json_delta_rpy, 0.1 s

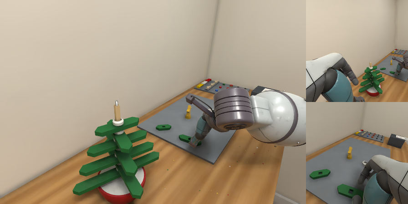R 747 -216 31, 36 11 -93, 31 -95 0, 19, tips 24 31 133, 25 86 135, 9 55 93. L 585 302 323, 6 -48 -87, -91 32 -25, 19, tips 22 -30 153, 23 -85 154, 9 -55 93. Base. Camera 463 260 426, 66 -61 -43, -67 -74 2

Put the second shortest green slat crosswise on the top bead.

{"right": {"position": {"x": 4.8, "y": 1.4, "z": -6.1}, "grip": 0.10}}
